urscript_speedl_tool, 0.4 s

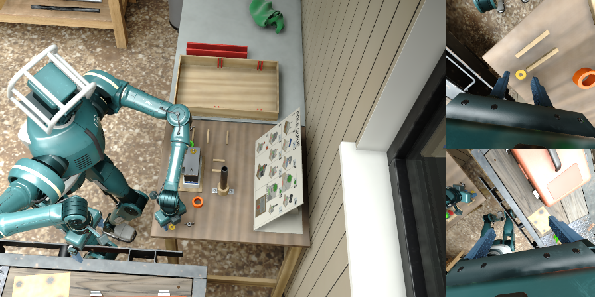R -345 1460 600, 0 100 0, -39 0 -92, 110. L -132 1839 833, -1 100 0, 81 0 59, 45. Base. Camera 1871, 3 84 54, 100 -4 0

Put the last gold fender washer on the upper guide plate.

speedl(in_tool([0.000, 0.000, 0.000, 0.00, 0.00, 0.00]), a=5) # right
rq_move(0) # right
speedl(in_tool([-0.002, 0.000, 0.018, 0.00, 0.00, 0.00]), a=5) # left
rq_move(152) # left
set_base([0.000, 0.000, 0.000])
